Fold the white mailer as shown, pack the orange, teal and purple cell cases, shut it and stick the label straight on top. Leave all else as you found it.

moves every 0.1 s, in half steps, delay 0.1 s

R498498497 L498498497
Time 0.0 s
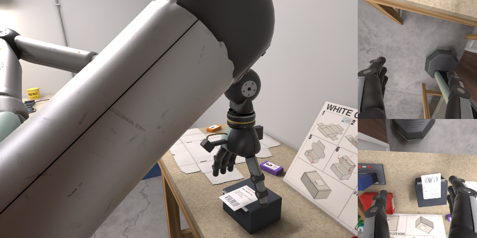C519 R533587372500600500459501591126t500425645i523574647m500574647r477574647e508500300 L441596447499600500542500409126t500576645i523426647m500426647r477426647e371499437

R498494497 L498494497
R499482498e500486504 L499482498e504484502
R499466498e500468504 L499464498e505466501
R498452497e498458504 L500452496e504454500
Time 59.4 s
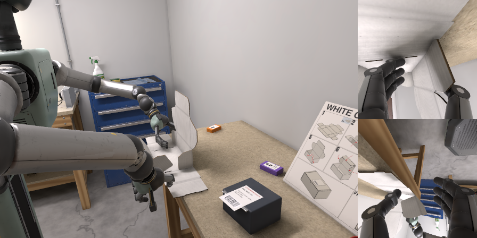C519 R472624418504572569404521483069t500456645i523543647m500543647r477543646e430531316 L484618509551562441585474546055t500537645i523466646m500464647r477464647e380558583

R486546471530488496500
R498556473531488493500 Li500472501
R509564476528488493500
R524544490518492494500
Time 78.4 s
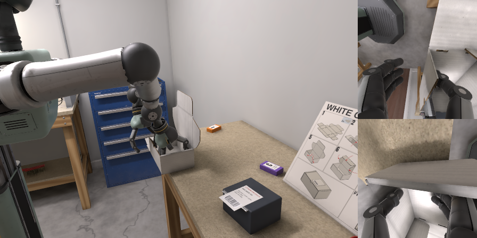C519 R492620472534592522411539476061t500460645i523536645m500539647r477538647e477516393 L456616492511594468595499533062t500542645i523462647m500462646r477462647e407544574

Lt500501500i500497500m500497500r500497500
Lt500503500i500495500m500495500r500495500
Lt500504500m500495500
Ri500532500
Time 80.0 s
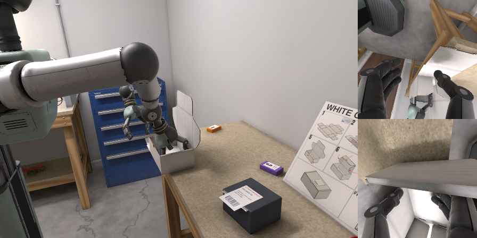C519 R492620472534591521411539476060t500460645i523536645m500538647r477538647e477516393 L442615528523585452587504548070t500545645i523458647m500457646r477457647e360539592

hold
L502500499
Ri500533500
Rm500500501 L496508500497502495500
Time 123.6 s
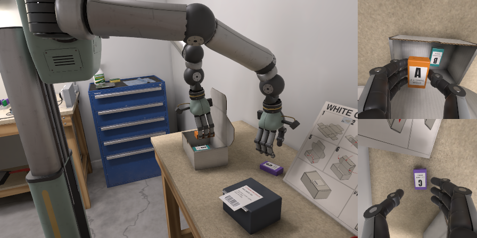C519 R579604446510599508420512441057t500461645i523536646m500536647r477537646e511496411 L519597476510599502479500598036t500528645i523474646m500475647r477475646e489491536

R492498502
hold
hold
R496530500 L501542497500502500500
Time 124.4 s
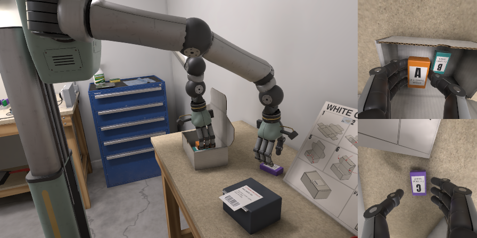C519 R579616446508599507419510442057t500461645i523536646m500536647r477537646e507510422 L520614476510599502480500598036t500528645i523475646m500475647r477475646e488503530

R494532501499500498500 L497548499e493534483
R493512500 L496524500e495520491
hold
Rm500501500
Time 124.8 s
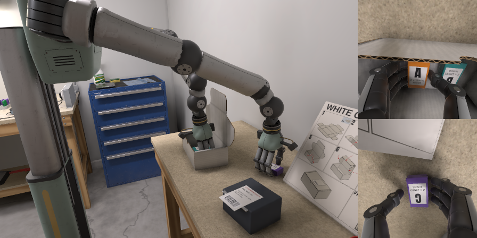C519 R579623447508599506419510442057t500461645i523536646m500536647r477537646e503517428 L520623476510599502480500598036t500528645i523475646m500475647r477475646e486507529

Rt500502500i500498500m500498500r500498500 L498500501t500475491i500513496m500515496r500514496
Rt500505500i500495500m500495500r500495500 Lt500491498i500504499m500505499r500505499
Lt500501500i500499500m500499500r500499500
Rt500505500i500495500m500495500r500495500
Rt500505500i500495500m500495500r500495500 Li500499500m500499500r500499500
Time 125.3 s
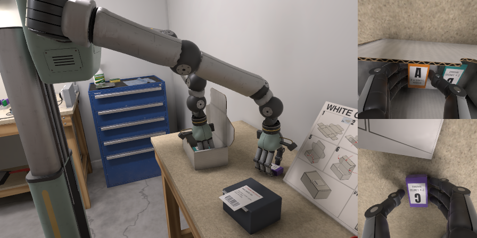C519 R579623447508599506419510442050t500465645i523533646m500533647r477533646e503517428 L520623476510599502480500598039t500530645i523474646m500474647r477474646e486507529

Rt500505500i500495500m500495500r500495500 Lt500500499i500499500m500499500r500499500
Rt500505500i500495500m500495500r500495500 Lt500502500i500496500m500497500r500497500
Rt500505500i500495500m500495500r500495500 Lt500506500i500492501m500492500r500492500
Rt500501500i500495500m500495500r500495500 Lt500507500i500491501m500494500r500491500
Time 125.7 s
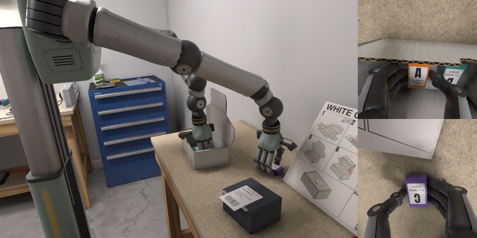C519 R579623447508599506419510442041t500469645i523528647m500528647r477528647e503517428 L520623476510599502480500598043t500532645i523472646m500471647r477472647e486507529

Rt500505499i500498500m500497500r500498500 Lt500504500i500491501r500492500
Rt500519495i500492498m500492498r500492498 Lt500501500i500492501r500494500
Rt500531488i500486496m500486496r500486496 Li500493501
Rt500533486i500484495m500484495r500484495
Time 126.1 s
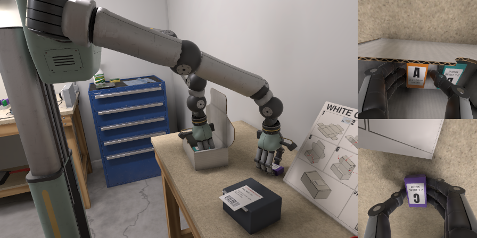C519 R579623447508599506419510442037t500471645i523526647m500526647r477526647e503517428 L520623476510599502480500598052t500536645i523466646m500466647r477464647e486507529

Rt500533486i500482494m500481494r500482494
Rt500532486i500481494r500481494 Lr500499500
hold
L499494498i500497501r500501500
L499462498
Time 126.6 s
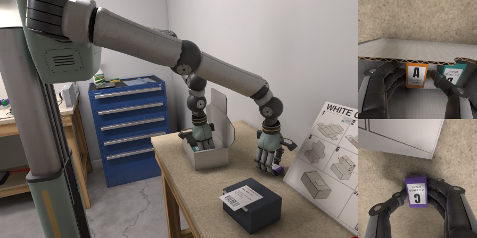C519 R579623447508599506419510442036t500472644i523526647m500526647r477526647e503517428 L520623476510599502480500598051t500536645i523464647m500466647r477463647e487507529

L497428499i500501500r500501500
L497412502i500503499r500501500
R492492498 L497412502i500504499r500502500e507446517
R494462497e523458468 L497416502e507444512
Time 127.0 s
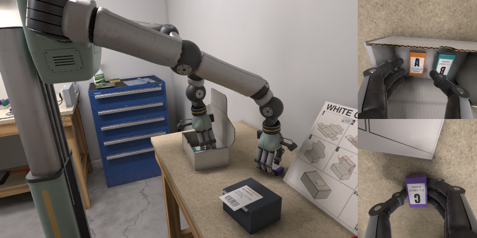C519 R579623447508599506419510442036t500472644i523526647m500526647r477526647e503517428 L520608476511599502480500598052t500536645i523464647m500466647r477464647e488497534

R495426499 L496424500i500501500m500501500r500501500
R495400499 L492442526494502501500t500496500i500503500m500504500r500503500
R490396499 L483468570482504501500t500495500i500505500m500505500r500505500
R484400496500502500500 L475484603475506501500m500505500r500505500
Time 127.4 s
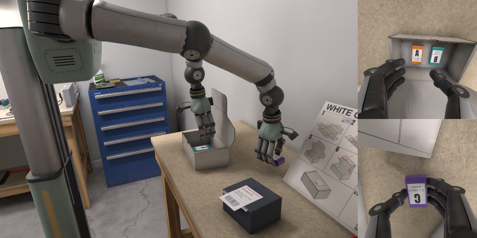C519 R579608446509599506419511442036t500472644i523526647m500526647r477526647e511498413 L519594479510599498481504598048t500534645i523466646m500468647r477467647e487489547

R470416492499506503500 L472488614472506500500t500496500i500505500r500505500e435496659
R451442476498514504500 L472488609470506501500t500492498m500505499r500504499e421500646
R431472457499524505500 L474488601472506500500t500499500i500501500m500501500r500502500e410500632
R418492444499528505500 L474490601472504500500i500501500e405504614
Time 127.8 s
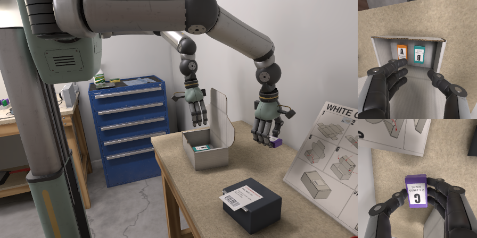C519 R572593443508600504415509449036t500472644i523526647m500526647r477526647e511487396 L513591503510597477485524596037t500528644i523472646m500473646r477472646e470488579

R412500441500530507500 L474490601473504502500t500502501e399504601
R411498443500530507500e478496420 L477488604472506500500m500499500e398502583
R409500444500530507500e475498426 L473492604472506500500e408508568
R412496449499530505500e474494432 L477488606472506500500e414498551
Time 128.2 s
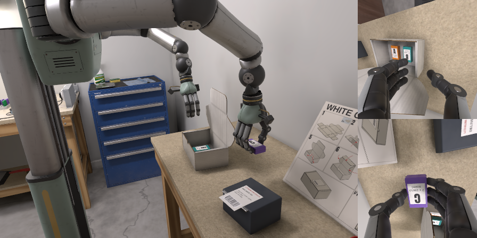C519 R553593430505600502405506469036t500472644i523526647m500526647r477526647e506485376 L508589524509590458489543589040t500530645i523472646m500473647r477472647e447489599

R412502452497528506500 L473492604473506502500
R421500468499528505500 L482490576479504500500
R433500488499526505500 L490496531
R445502514500518504500
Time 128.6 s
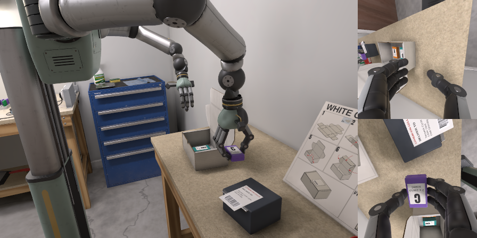C519 R535593422502600500400502490036t500472644i523526647m500526647r477526647e501486365 L504587543507582443491558581040t500530645i523472646m500472647r477472647e435489605

R457504537500504500500
R466504561501494497500
R472502583500492496500
R478502597500492496500e534506577
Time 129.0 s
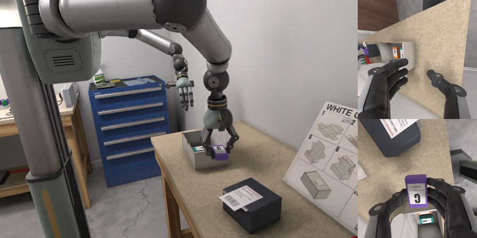C519 R527594432503600501400503493036t500472644i523526647m500526647r477526647e504488372 L504587542507582443491558581040t500530645i523472646m500472647r477472647e436489604

R481504602500492496500e534504589
R483504601501494497500
R481504602502494496500
R482502599501492495500
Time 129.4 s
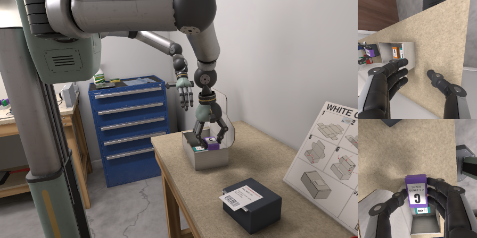C519 R523595455506600501401506488036t500472644i523526647m500526647r477526647e510490391 L504587543507582443491558581040t500530645i523472646m500472647r477472647e436489604

R482504599501492495500
R484502600501492495500
R483504598501492495500
R485502574
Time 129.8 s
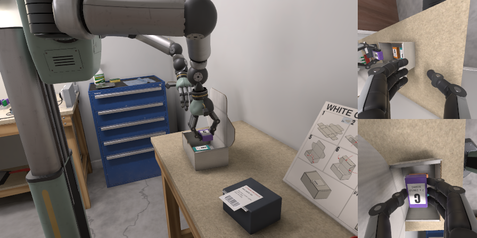C519 R520596477509600502402509481036t500472644i523526647m500526647r477526647e512493412 L504587542507582443491558581040t500530645i523472646m500472647r477472647e436489604

R492498530
hold
Rt500531487
hold
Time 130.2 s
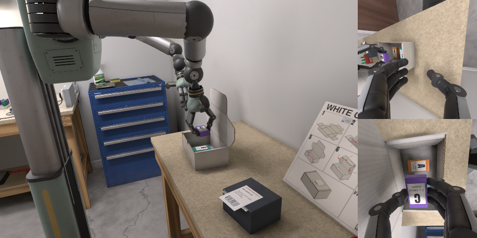C519 R519596484510599502402510481036t500472644i523526647m500526647r477526647e511494415 L504587543507582443491558581040t500530645i523472646m500472647r477472647e436489604

hold
hold
R499498498 L496500498
hold
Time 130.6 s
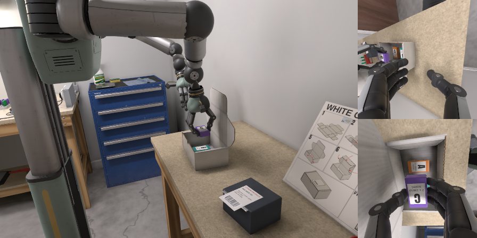C519 R519596484510599502402510480036t500472644i523526647m500526647r477526647e511494416 L504587543507582443491558581040t500530645i523472646m500472647r477472647e436489604

R500498496
hold
hold
R498534497 L499498498
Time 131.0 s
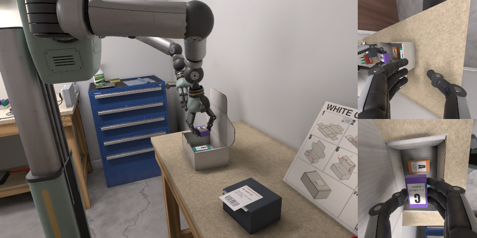C519 R519596484510599502402510480036t500472644i523526647m500526647r477526647e511494415 L504587542507582443491558581040t500530645i523472646m500472647r477472647e436489604

R498570497500498500500e493536516
R497578495
R497566495
R497552495
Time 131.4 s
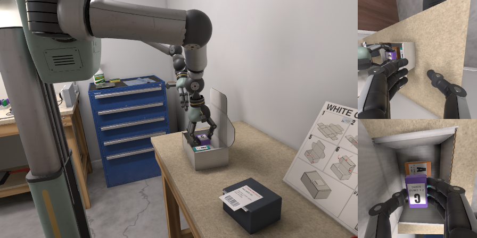C519 R519610483510600502403510480036t500472644i523526647m500526647r477526647e510502418 L504587542507582443491558581040t500530645i523472646m500472647r477472647e436489604

R498540497t500524492i500485496m500485496r500486496
R496520498t500508498i500495499m500495499r500495499
Rt500499500i500501500m500501500r500501500
hold
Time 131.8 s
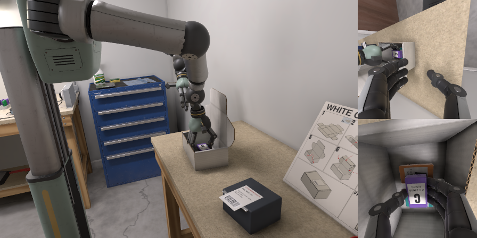C519 R519617483510599502403510480037t500471645i523526647m500526647r477527647e509506419 L504587542507582443491558581040t500530645i523472646m500472647r477472647e436489604

Ri500501500m500501500r500501500
Rt500500499i500501500m500501500r500501500
Rt500498500i500503500m500503500r500503500
Rt500494500i500508500m500507500r500508500
Rt500493501i500509500m500506500r500508500
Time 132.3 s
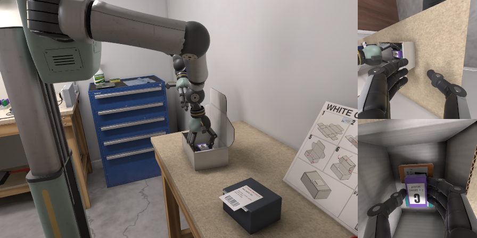C519 R519617483510599502403510480043t500469644i523528647m500529647r477529647e509506419 L504587542507582443491558581040t500530645i523472646m500472647r477472647e436489604

Rt500496500i500508499r500508499
R499500498t500499500i500506499
R499500498i500504500
R498492497
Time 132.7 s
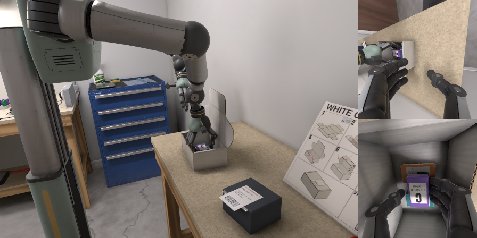C519 R519617483510599502403510480052t500464645i523536646m500534647r477536646e509506419 L504587542507582443491558581040t500530645i523472646m500472647r477472647e436489604

R496460498t500501500m500499499
R499422498t500505499i500497500m500497499r500498500
R499402498t500510498i500494499m500495499r500494500
R497404495502500499500t500501500i500499500m500499500r500499500
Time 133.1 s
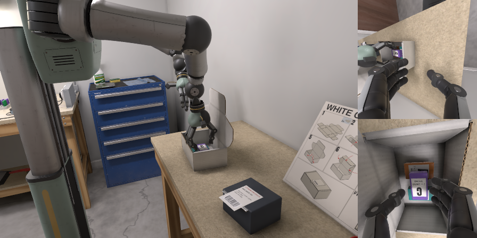C519 R519606483510599502403510480048t500466644i523536646m500532646r477537646e511498416 L504587542507582443491558581040t500530645i523472646m500472647r477472647e436489604

R494402490511498503500t500501501i500498501m500497501r500497501
R489402481523498507500t500502502i500496501m500496501r500496501e505450414
R487400478528500509500t500504500
R486400476531500510500t500503500i500495500m500496500r500495500 L498498489503500501500t500498500i500501500m500502500r500502500
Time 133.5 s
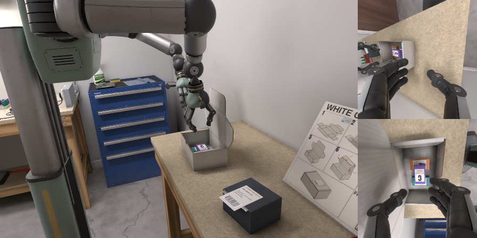C519 R517585481507599514403510480041t500470645i523532647m500529647r477532647e512487399 L504587542507582443491558581040t500530645i523472646m500472647r477472647e436489604

R485402479531500510500t500502500i500494500m500498500r500495500 L499502466513496499500t500497500
R488404479531500510500t500508498i500496499m500496499r500496499 L499506438525492495500t500491498i500505499m500505499r500505499
R500408484528498509500t500501500i500498500m500499500r500499500 L498508425529490494500t500499500i500501500m500501500r500501500
R518418492527498510500i500499500r500498500 L498510422531488493500
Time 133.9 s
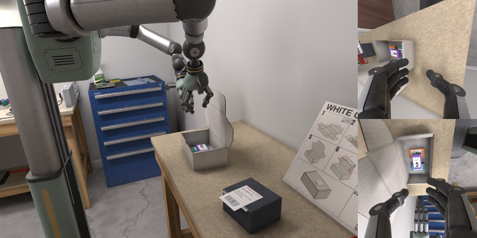C519 R515564477501593536402508482033t500475644i523527647m500525646r477527646e506482377 L504589534510588453489548587033t500525644i523474646m500475646r477475646e442489602

R540432504521498513500t500497501m500501500e486484469 L501510423531490493500e576496455
R562442515517496513500 L501510423531490493500m500499500r500499500e592496439
R577452520514496512500 L501512427531490493500e597500424
R579462523513496513500 L498520434529490494500e595504414
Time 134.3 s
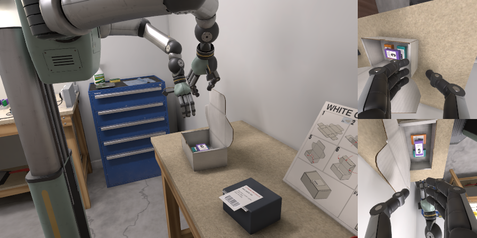C519 R525550479493587549402502481035t500473645i523526647m500526647r477526647e505479375 L504591518517596476483527595035t500527645i523474646m500474647r477475647e460489590

R566482526512498512500 L496536446521492497500e574520421
R545506522509498507500 L496550465512496497500e545534446
R521512513 L495536484
hold
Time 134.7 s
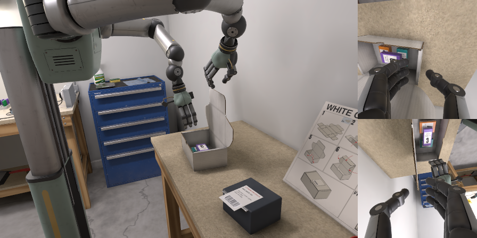C519 R538548484485582555402496479035t500473645i523526647m500526646r477526647e508480381 L505600508520598490480514597035t500527645i523474646m500474647r477474646e471494577

R494498501500500500500 L497498502
hold
hold
R489534504t500502500i500498500m500499500r500498500 L496522500t500499500i500501500m500502500r500502500
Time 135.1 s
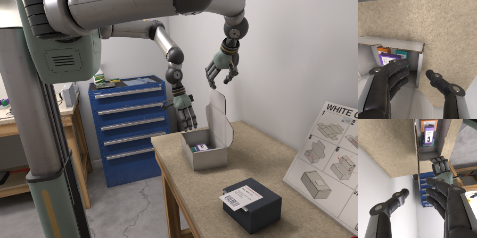C519 R538548484485582555402496479035t500473645i523526647m500526646r477526647e508480381 L504600508520597490480514597035t500527645i523474646m500474647r477474646e471494578

R478568510t500505500i500495500m500495500r500495500 L491542501t500498500m500501500r500501500
R480574509502502499500i500495500r500495500 L487552498t500488497i500506499m500506499r500506499
R490558503t500502500i500499500m500499500r500499500 L490544499t500498500i500502500m500502500r500502500
R496534498t500508498i500496499m500497499r500496499 L492526498500500500500t500493498i500504499m500504499r500504499
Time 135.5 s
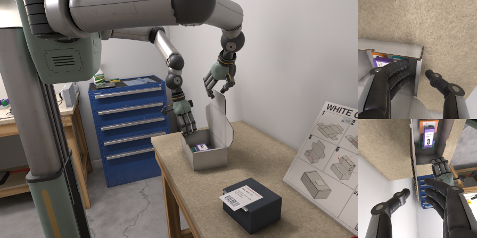C519 R535561486485582556402496479028t500476645i523522647m500522646r477522647e508488382 L503609508520597490480514597027t500522644i523477646m500477646r477477646e470500577

Rt500502500i500498500m500499500r500499500 L493510500t500503501i500500501m500499500r500499500
Rt500505498i500497499m500497499r500497499 Lt500503501
Rt500511496i500494498m500494498r500494498 Lt500501502i500500501m500500501r500500501
Rt500502500i500498500m500498500r500498500 Lt500497501i500504500m500503501r500503501
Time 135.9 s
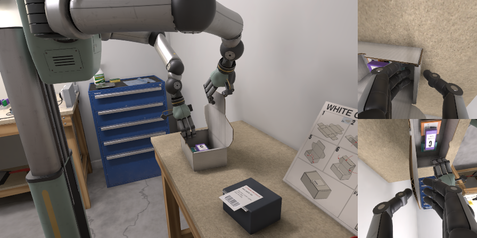C519 R535563486485582556402497480022t500481644i523520646m500520646r477520646e508489382 L503612508520598490479514597028t500523644i523477647m500478646r477478646e470501576

Rt500501502i500497501m500498501r500497501 Li500506499m500504500
Rt500500503m500499502 Lt500495500i500506500m500505500r500505500
Ri500496501m500497501r500497501 Lt500495500i500505500m500505500r500506500
Rt500504500i500495500m500495500r500495500 Lt500495500i500505500m500505500r500506500
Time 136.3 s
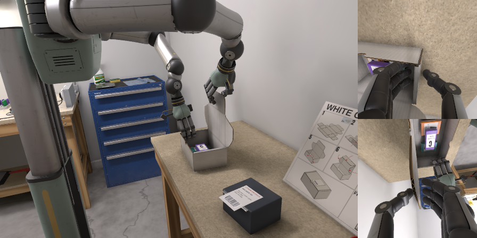C519 R535563486486582556402497480016t500484645i523516647m500517647r477516647e508489382 L503612508520598490479514597020t500519645i523481647m500482647r477482647e470501576

Rt500505500i500495500m500495500r500495500 Lt500495500i500506500m500505500r500505500
Rt500505500i500494500m500495500r500495500 Lt500495500i500506500m500505500r500506500
Rt500505500i500495500m500495500r500495500 Lt500495500i500506500m500505500r500506500
Rt500505500i500495500m500495500r500495500 Lt500499500i500507499m500505500r500506500
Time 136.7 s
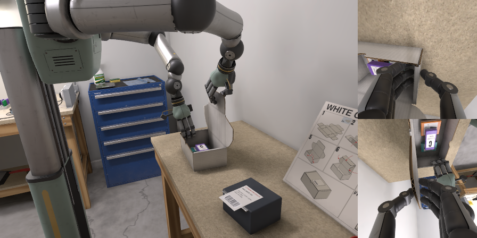C519 R535563486486582556402497480005t500488645i523511647m500512647r477511647e508489382 L502612508520598490479514597009t500514645i523485647m500487647r477488647e470501576

Rt500505500i500494500m500495500r500494500 Li500507499m500505499r500501499
Rt500501500m500495500r500499500 Li500507499m500500499
Rt500511494i500494497m500495497r500494497 Li500506499
Rt500523486i500489493m500489494r500488493 Lt500492497i500503499m500504499r500505499
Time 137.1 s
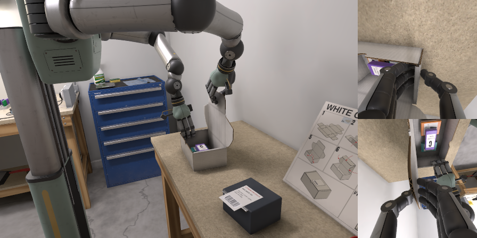C519 R535563486485582556402497480000t500490646i523507648m500507647r477508647e508489382 L502612508520598490479514597008t500515646i523490647m500489646r477489647e470501576

Rt500531479i500484491m500485492r500483492 Lt500480490i500509495m500511496r500512496
Rr500484492 Lt500470483i500516492m500517493r500518493
Rt500529481 Lt500469481i500517491m500517492r500518491
Lt500475486i500514494m500514494r500515493
Lt500479489i500512495m500512495r500513495
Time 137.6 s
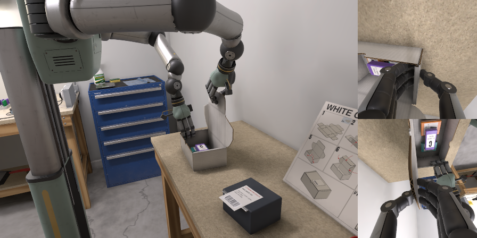C519 R535564486485582556402496479000t500492644i523507646m500507646r477507646e508489382 L502612508520598490479514597004t500512645i523491647m500491646r477490647e470501576

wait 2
R492498498503500485500
R487498498505500469500
R485498497507500464500
R486500496508500463500
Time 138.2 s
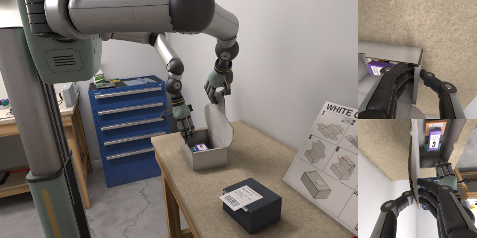C519 R534564486497582558403511479000t500492644i523507647m500507646r477507646e506490376 L502612508520598490479514597004t500512645i523491647m500491646r477490647e470501576

R486500496509500464500i500482491e483508463 Lt500477488i500513494m500514494r500514494
R486502496508500465500 Lt500475486i500515493m500515493r500516493
R486504496508500463500r500487494 Lt500472484i500516492m500517492r500517492
R485506497508500463500 Lt500471483i500517492m500518492r500518492
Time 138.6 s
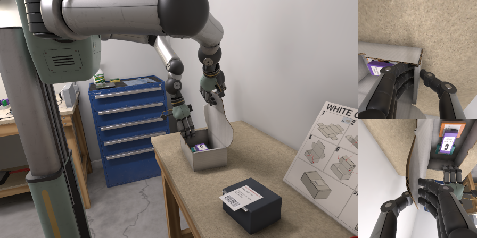C519 R532564485517576562409537480000t500492644i523509647m500507646r477505645e502492368 L502612508520598490479514597004t500512644i523491647m500491646r477491647e470501576

R484506496508500463500
R485510497508500463500
R485514497508500463500i500479490r500489495
R485518497508500463500
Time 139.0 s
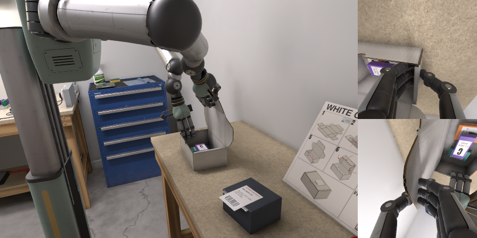C519 R529565485537565566422561484000t500492644i523509647m500507646r477505645e497499362 L502612508520598490479514597003t500512644i523491646m500491646r477491647e470501576

R482522497508498463500
R477528497508498463500
R479530496508500463500e472566496
R482532497508500463500e477566509
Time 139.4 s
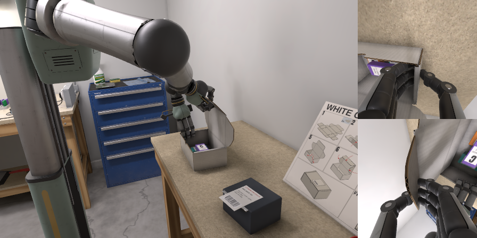C519 R526568484552549570441580488000t500492644i523507646m500506646r477506646e491512358 L502612508520598490479514597003t500512645i523491646m500491646r477491647e470501576

R492534498507502464500i500483492r500487494
R497538499507502464500
R504538500508502463500i500485492r500484493
R509538499508502463500
